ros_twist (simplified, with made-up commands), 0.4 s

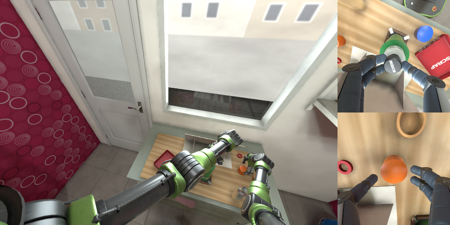R 575 -541 83, -1 0 -100, -99 16 1, 63, tips 0 -40 145, 12 40 147, -12 40 147. L 517 -236 259, 0 -5 -100, -11 99 -5, 27, tips 0 22 145, 12 -22 146, -12 -22 147. Base. Camera 119 3 1002, 75 6 -66, 8 -100 0

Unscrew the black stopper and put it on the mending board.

right_twist: {linear: {x: -0.003, y: 0.004, z: 0.019}, angular: {x: 0.00, y: 0.00, z: 0.02}}
right_gripper: {position: 0.063}
right_thumb: {thumb_x: 0.000, thumb_y: 0.001, thumb_z: 0.000}
right_index: {index_x: 0.000, index_y: 0.000, index_z: 0.000}
right_middle: {middle_x: 0.000, middle_y: 0.000, middle_z: 0.000}
left_twist: {linear: {x: -0.002, y: 0.002, z: 0.009}, angular: {x: -0.01, y: -0.01, z: -0.65}}
left_gripper: {position: 0.011}
left_thumb: {thumb_x: 0.000, thumb_y: 0.000, thumb_z: 0.000}
left_index: {index_x: 0.000, index_y: 0.000, index_z: 0.000}
left_middle: {middle_x: 0.000, middle_y: 0.000, middle_z: 0.000}
cmd_vel: {linear: {x: 0.000, y: 0.000}, angular: {z: 0.000}}
